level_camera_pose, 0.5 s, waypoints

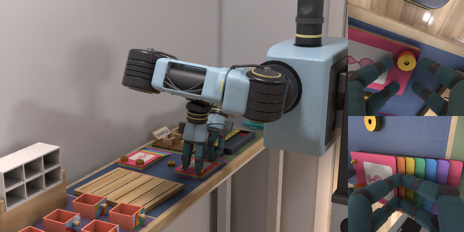R 97 613 1595, -27 84 -46, 42 54 73, 0, tips 19 -10 131, 19 1 127, -19 -2 126, -19 -14 130. L 49 597 1491, -8 100 1, -20 -1 -98, 33, tips 19 25 131, 19 -24 131, -19 -16 129, -19 16 129. Base. Camera 1455, 0 29 96, 100 1 0
R524653649473584454542554573000t500500500i500500500m500500500r500500500 L512649623492600501480499402033t500500500i500500500m500500500r500500500 B500500500

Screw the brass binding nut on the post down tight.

R524655649473585454542553573000t500505498i500502501m500503502r500508497 L514649618495600492583500445032i500499500m500493502r500508503
